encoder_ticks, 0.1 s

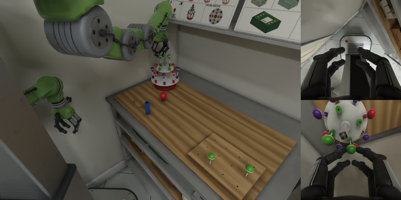R joints 18 61 9 35 146 122 8, 709 -369 210, 15 11 -98, -39 92 4, 21, tips 18 -17 147, 18 20 147, -18 9 144, -18 -9 144. L joints -39 -55 55 101 44 -125 173, 242 70 25, 0 0 -100, 0 -100 0, 29, tips 18 23 147, 18 -22 146, -18 -22 146, -18 23 146. Torso joints 734. Base. Camera -320 -386 619, 80 7 -60, 5 -100 -6
2258,2747,2148,2441,3714,3437,2143,21,18,-17,147,18,20,147,-18,9,144,-18,-9,144,1607,1418,2678,3193,2548,622,4013,29,18,23,147,18,-22,146,-18,-22,146,-18,23,146,734,0,0,2048

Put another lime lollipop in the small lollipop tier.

2259,2739,2184,2450,3680,3491,2131,26,18,-20,146,18,23,146,-18,13,144,-18,-13,144,1607,1417,2678,3193,2548,622,4014,29,18,23,147,18,-23,147,-18,-23,147,-18,23,147,734,0,0,2048
